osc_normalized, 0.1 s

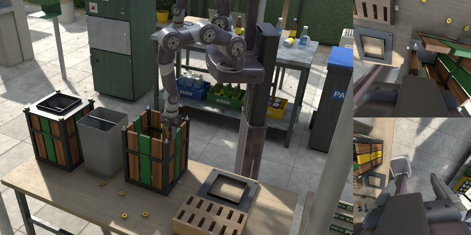R 301 -283 618, 0 0 -100, 0 -100 0, 94. L 337 286 355, 0 1 -100, 89 -45 0, 20. Base. Camera 347 1718 1323, -2 -86 -51, -100 1 2

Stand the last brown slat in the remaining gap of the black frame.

[0.000, 0.000, 0.000, 0.000, 0.000, 0.000, -1.00, 0.001, 0.000, -0.048, 0.000, 0.000, 0.000, 0.99, 0.000, 0.000, 0.000]
